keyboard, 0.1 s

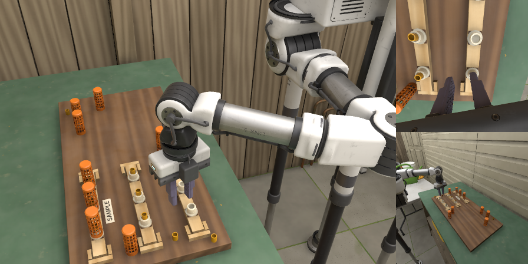R -34 611 571, -1 100 0, 85 0 53, 27. Base. Camera 702, 0 62 79, 100 0 0

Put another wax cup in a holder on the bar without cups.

> d15 f5 s13 q3
